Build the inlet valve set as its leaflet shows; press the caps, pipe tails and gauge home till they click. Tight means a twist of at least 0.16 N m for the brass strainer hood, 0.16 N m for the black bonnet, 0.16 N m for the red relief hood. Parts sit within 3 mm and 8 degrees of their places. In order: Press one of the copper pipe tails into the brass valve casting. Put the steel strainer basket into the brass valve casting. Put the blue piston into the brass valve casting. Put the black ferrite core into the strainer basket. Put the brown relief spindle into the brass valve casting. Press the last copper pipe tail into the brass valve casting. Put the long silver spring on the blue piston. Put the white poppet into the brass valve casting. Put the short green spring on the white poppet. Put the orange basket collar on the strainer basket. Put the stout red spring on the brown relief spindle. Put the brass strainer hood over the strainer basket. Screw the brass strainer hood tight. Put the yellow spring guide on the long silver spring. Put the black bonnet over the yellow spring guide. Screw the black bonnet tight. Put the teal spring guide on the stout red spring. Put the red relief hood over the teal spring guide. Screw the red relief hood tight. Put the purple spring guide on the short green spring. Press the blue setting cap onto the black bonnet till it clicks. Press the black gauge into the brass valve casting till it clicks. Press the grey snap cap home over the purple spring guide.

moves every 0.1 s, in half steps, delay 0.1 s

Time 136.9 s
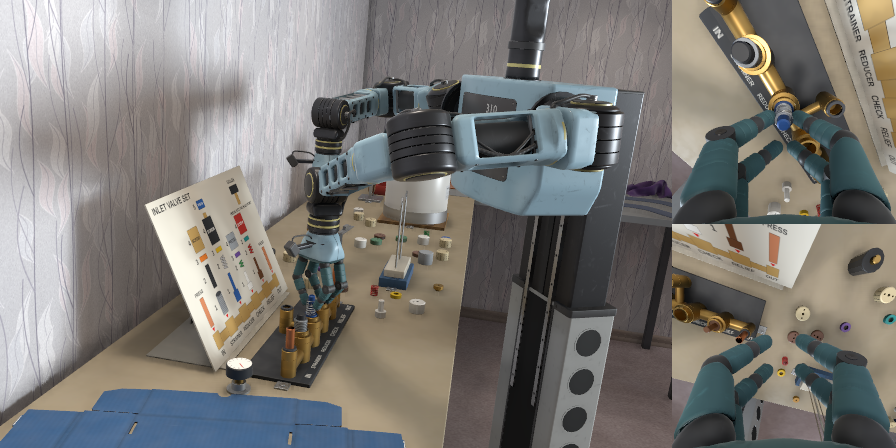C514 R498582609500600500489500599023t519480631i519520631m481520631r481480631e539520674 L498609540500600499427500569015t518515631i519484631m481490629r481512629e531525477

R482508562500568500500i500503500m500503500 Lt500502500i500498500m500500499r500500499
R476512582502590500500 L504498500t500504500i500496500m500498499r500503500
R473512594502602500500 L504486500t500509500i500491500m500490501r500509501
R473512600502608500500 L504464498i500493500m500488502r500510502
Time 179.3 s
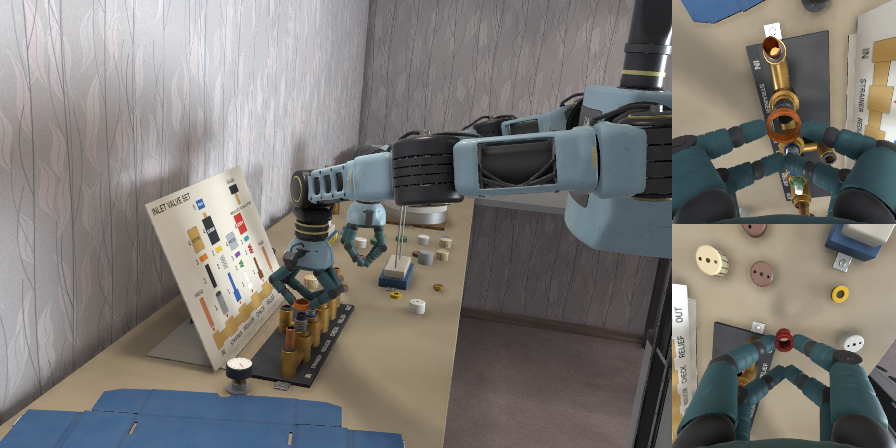C514 R518602590500600500600500504013t519486630i519515631m481507628r481496627e588535615 L493607524500600500408500540026t519521609i519478609m481493608r481507608e532531461

R419456366500516502500t500508497i500486494m500497498r500503498
R435482386500512502500t500507498i500488495m500498499r500502499
R454506414500510502500t500506498i500489496m500499500r500501500
R474522448m500499500r500500501
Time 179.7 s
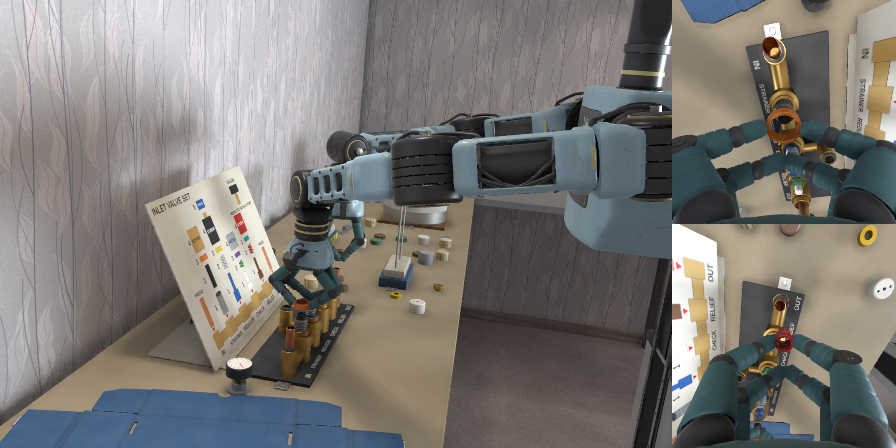C514 R506596571500600500600500496013t519486631i519515631m481508628r481495627e574535603 L493607524500600500408500540026t519521609i519478609m481493608r481507608e532531461

R490524474i500490496m500499500
R498518490t500505499m500500499r500499500
Ri500492497m500501500r500499500
Rt500504498i500493497m500502500r500498500 L502498498
